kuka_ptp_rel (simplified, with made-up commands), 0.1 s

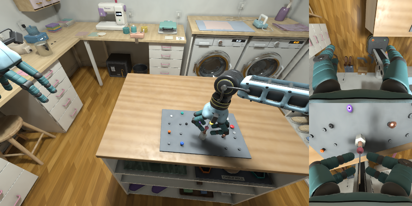R joints 100 46 -108 102 -78 80 -17, 450 -175 95, -13 5 -99, -34 -94 0, 21, tips 19 -19 109, 19 19 109, -19 19 109, -19 -19 109. L joints 3 116 18 108 121 -100 114, 375 381 323, 0 0 -100, 0 -100 0, 112, tips 19 66 131, 19 -66 131, -19 -66 131, -19 66 131. Torso joints 722. Base. Camera 134 8 563, 69 6 -72, 9 -100 0

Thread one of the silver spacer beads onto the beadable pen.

R: PTP_REL {A1 1.33, A2 0.03, A3 1.03, A4 -0.04, A5 1.26, A6 1.80, A7 0.35}
